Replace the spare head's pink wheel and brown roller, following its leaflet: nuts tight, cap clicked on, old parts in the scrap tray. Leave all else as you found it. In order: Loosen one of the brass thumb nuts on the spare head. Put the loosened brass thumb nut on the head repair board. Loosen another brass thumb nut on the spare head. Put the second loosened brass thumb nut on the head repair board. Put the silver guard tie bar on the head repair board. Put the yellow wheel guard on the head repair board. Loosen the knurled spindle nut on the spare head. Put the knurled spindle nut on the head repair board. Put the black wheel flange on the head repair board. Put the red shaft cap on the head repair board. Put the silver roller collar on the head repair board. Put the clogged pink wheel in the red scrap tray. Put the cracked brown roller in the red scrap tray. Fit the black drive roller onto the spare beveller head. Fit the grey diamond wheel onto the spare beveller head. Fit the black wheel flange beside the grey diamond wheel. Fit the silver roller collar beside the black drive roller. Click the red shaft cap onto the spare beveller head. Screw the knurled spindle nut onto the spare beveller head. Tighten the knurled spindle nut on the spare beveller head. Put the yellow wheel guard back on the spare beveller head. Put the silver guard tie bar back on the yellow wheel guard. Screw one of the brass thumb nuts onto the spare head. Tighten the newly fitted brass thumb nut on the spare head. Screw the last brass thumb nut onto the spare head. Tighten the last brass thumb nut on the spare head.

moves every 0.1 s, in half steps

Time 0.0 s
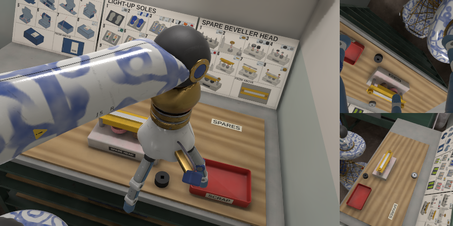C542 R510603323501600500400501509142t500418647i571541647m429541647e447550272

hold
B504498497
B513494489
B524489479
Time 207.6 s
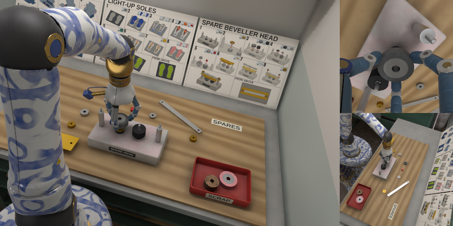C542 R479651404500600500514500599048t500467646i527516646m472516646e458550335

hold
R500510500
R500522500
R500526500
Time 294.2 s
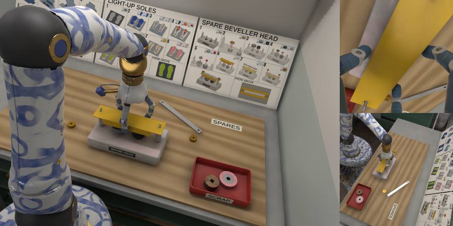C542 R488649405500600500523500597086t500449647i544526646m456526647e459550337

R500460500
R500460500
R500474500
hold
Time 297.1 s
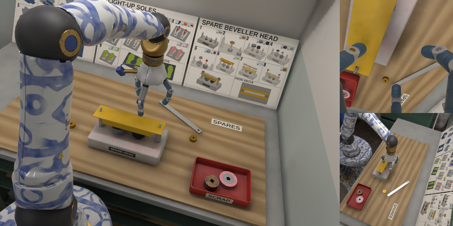C542 R501639416500600499534501594089t500442647i542524647m456525647e461554347

R551514542500518500500t500508500i490494494m510494496
R551518542503520500500t500509500i490494490m510494491
R551520539503518500500t500509500i489494489m510494488
R550522537501518498500t500510496i491495492m510495490
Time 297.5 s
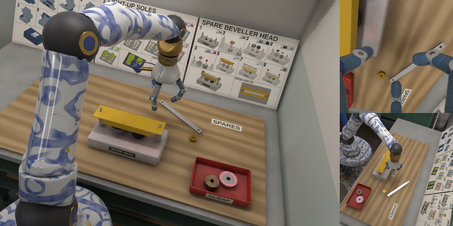C542 R512643425500600500546500589060t500454647i529517636m470517637e465561359

R548524539501518498500t500511491i496498495m504498494
R548528539501518498500t500512488i498499498m503498497
R548530536501520498500t500512490m502499499
R545534536501520498500t500507498i496498499m502499499
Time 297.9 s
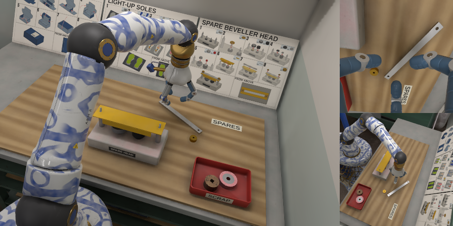C542 R522649433500600499558500581044t500469634i526515633m474515633e471570370

R542536534501518498500t500497503i499500500
R538540530503516500500t500498499
R532540525503512500500t500501496
R526538519501510498500t500502497i500499500
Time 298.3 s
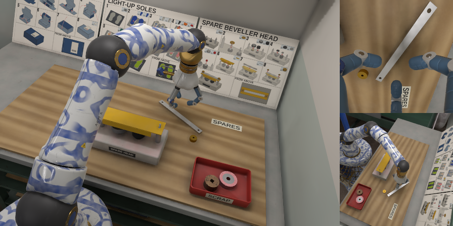C542 R530657439500600500567500575043t500468633i524515632m475515632e478579377

R517534514t500503499i495497498m505497498
R511532509500504500500t500501499i501500500m500500501
R509526505i499499500m502499500
R506520502t500501500i503502501m498501501
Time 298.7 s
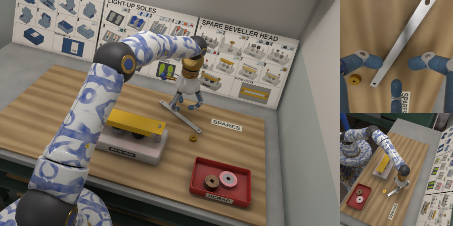C542 R532663440500600499569501573040t500470632i523513632m477514632e480584380

R502512501
R500506500
hold
R498500499
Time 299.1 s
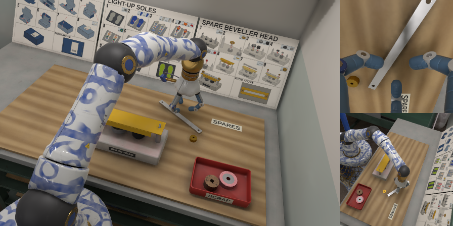C542 R532665441500600500568500573042t500471633i525515632m476514632e481585380

hold
hold
R500510500
R499522502503502500500
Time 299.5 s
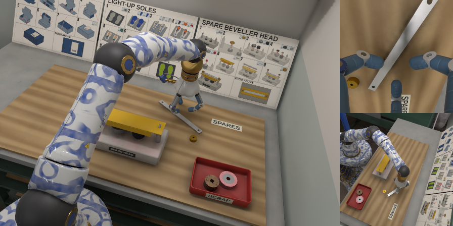C542 R532667441500600500569500573042t500471633i525515632m476514632e480585380

R496532502
R496536502
R497532500
R500526500
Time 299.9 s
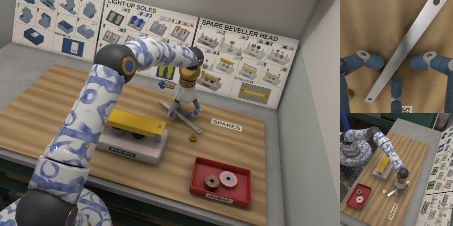C542 R531673441500600501569499572042t500471633i525515632m476514632e480586382

R500520500
R500516500
R500508500
hold
Rt500504500i498499500m502499500
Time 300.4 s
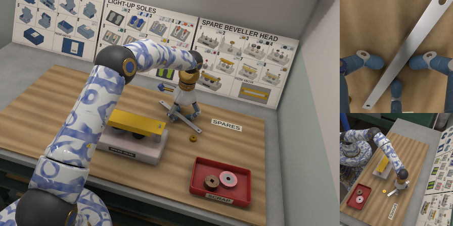C542 R531676441500600501569499572042t500471633i525515632m476514632e481587382

Rt500509500i493496500m507496500
Rt500511500i490494500m510494500
Rt500501499i497498499m503498499
Rt500503497i495497496m505497496
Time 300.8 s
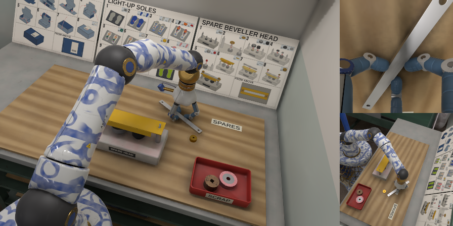C542 R531676441500600501569499572026t500479633i518511633m482511633e481587382

R500502500t500506495i492495493m508495493
hold
Rt500508497i493495496m507495496
Rt500508497i496494498m505494498
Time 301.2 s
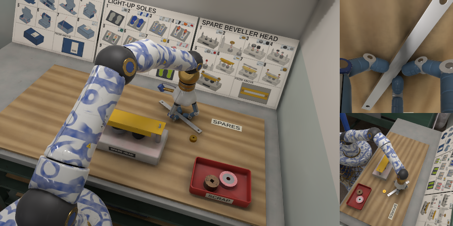C542 R531676441500600501569499572019t500480631i513510628m487510629e481588382

Rt500509496
hold
R500498500t500509495m503493497
R498484499e492496501
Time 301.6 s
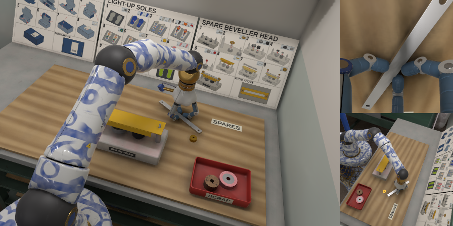C542 R531676441500600501569499572018t500480632i512510629m488510630e480587382

R497466497
R486448488500496500500i498493497m502492497
R476436479500490500500
R456430468500480500500
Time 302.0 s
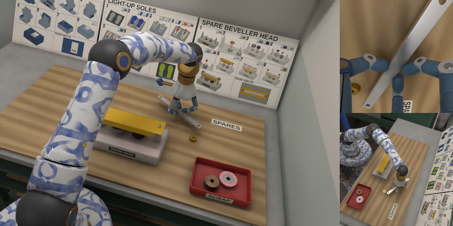C542 R529666439500600501567499575018t500480632i512510629m488510630e477581379

R443428456499474502500
R431432446497470500500
R426438442497468500500
R422446441499468502500i499492498m501492497
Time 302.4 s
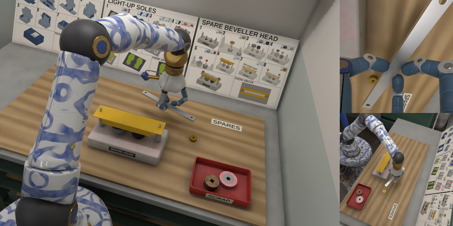C542 R515652428501600501550499587018t500480632i512510630m489510630e467566366

R420452439499468502500
R419456438497470500500
R420462439497472500500
R429470444497478500500
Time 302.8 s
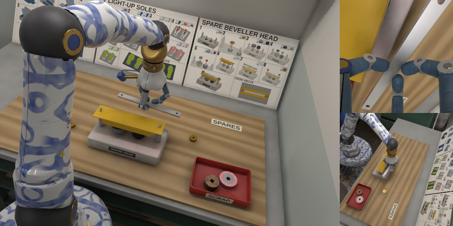C542 R499643416501600502530498595018t500480632i512509630m489509630e461554347

R440478453497484503500t500510494m500492498
R455486466497492503500
R468494475499496502500
R482500487
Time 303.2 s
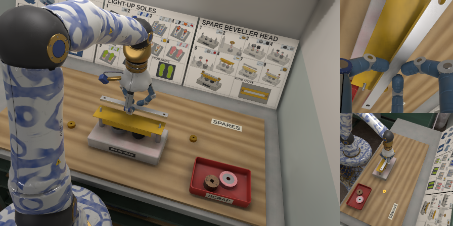C542 R489640408500600501522499597018t500480632i512509630m488509630e459550336

Ri500492497m499491497
R500500500497500500500
hold
R500498500
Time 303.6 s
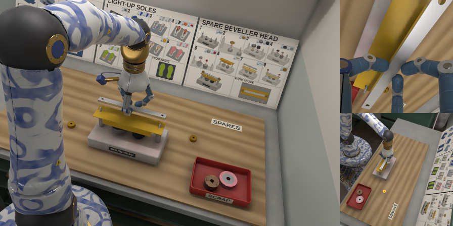C542 R488640407500600500522500598018t500479632i512509630m488509630e459550336

R500500500502500501500t500510493i501492498m499492498
R498504490506500502500
R496508483507500504500
R496508480507500504500
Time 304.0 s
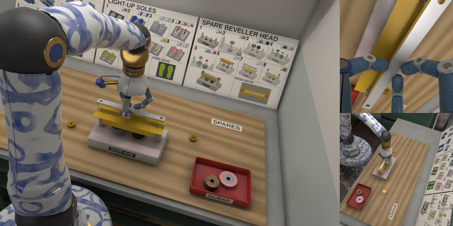C542 R487642405498600504522496597018t500479632i512509630m488509630e459549333

R497508485507500504500
R498506490
R498504496
R500504500
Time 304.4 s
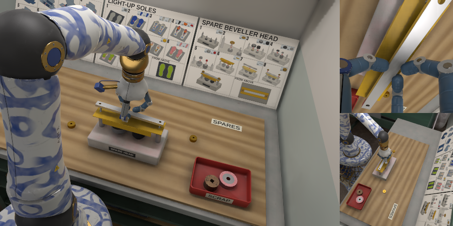C542 R487643403497600507522494597018t500479632i512509630m488509630e460549329

R500504500
R501502498
R503502500
Rt500509495i495495495m505495495
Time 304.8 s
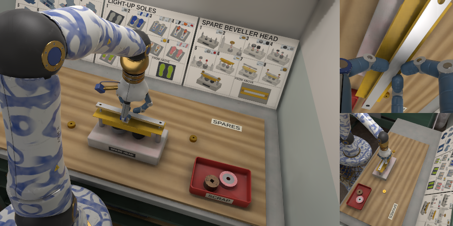C542 R487644403497600507522494597018t500479632i512509630m488509630e460549330

hold
R501500498
hold
R500500500
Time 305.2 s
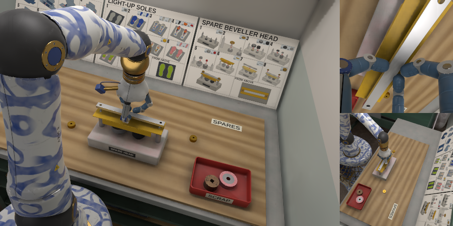C542 R487644403497600507522494597016t500480632i510510629m491510629e460549330

R500500500
R500502500
hold
R500502500
hold
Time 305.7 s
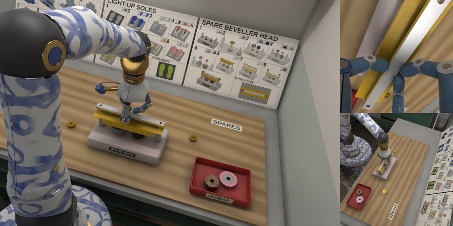C542 R487644403497600507522494597016t500480632i510510629m491510629e460549330

hold
R500498500
hold
R500500500501498498500
R499502502t500509495i498495497m502494497
R499504502500500497500
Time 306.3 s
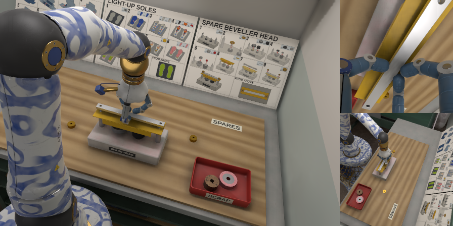C542 R487645403497600507521494597016t500480632i510510629m490510629e460549330

hold
R500502500500500497500
hold
hold
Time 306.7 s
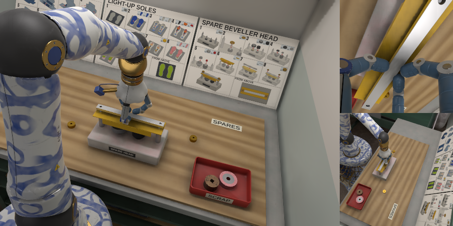C542 R487645403499600507522493597016t500480632i510510629m490510629e460549330

R500500500
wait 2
R500508500498500499500
R500516500
R500512500
